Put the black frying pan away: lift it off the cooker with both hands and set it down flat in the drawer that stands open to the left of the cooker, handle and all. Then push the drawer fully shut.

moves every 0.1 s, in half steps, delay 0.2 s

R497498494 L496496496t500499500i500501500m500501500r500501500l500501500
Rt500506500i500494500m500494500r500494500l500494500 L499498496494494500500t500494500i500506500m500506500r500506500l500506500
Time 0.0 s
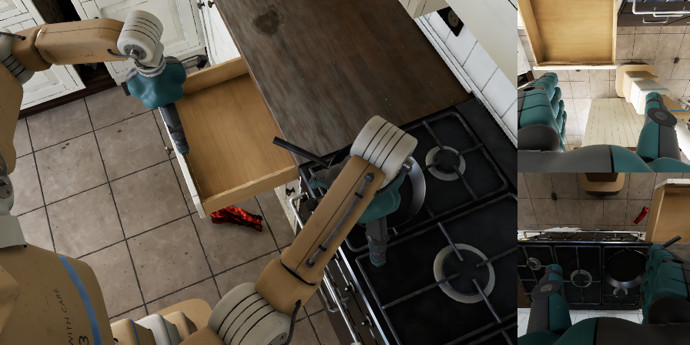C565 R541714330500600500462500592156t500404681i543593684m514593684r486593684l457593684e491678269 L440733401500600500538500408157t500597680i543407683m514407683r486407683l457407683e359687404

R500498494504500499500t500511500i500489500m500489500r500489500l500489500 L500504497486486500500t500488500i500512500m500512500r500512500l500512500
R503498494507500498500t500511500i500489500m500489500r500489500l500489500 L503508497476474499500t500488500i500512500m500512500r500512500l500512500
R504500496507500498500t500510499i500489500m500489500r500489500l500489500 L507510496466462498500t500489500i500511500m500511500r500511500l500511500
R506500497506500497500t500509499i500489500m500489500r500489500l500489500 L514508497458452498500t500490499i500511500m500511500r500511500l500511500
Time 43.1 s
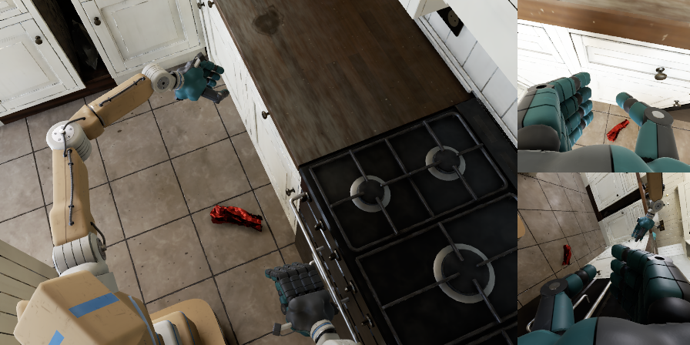C565 R507817318452544576516419557026t500472680i543524684m514524684r486524684l457524684e486837227 L451832493563568538556495417046t500537680i543466684m514466684r486466684l457466684e354777406

L489494492499502501500
hold
hold
hold
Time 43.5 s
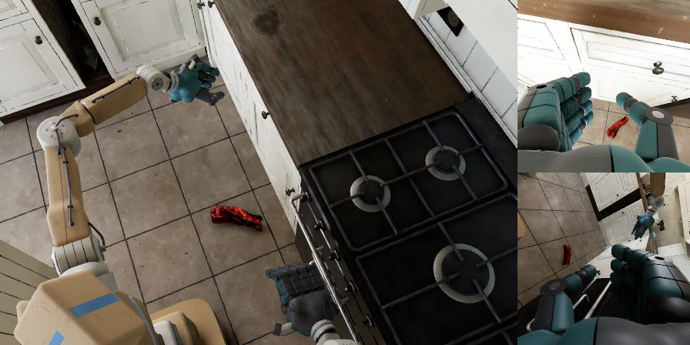C565 R507817318453545576516420557026t500472680i543524684m514524684r486524684l457524684e486837227 L449832492562569537555495417046t500537680i543466684m514466684r486466684l457466684e352773405

L496494496
hold
hold
hold
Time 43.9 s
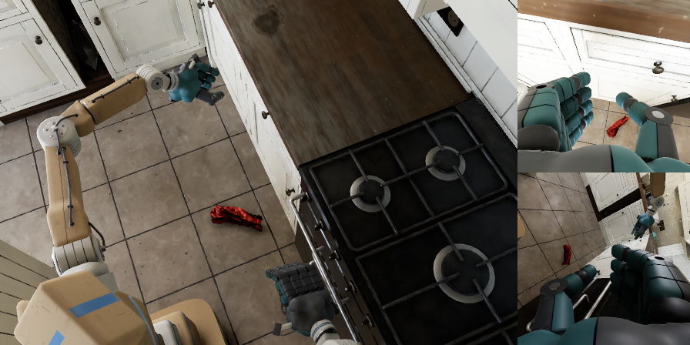C565 R507817318453545576516420557026t500472680i543524684m514524684r486524684l457524684e486837227 L449832492562569537555495417046t500537680i543466684m514466684r486466684l457466684e352773405

hold
hold
hold
hold
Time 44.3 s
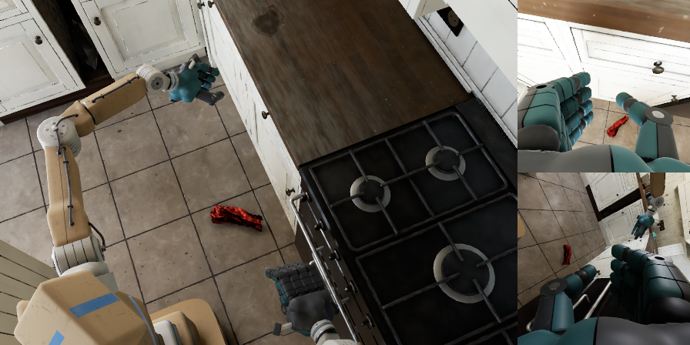C565 R507817318453545576516420557026t500472680i543524684m514524684r486524684l457524684e486837227 L449832492562569537555495417046t500537680i543466684m514466684r486466684l457466684e352773405

done
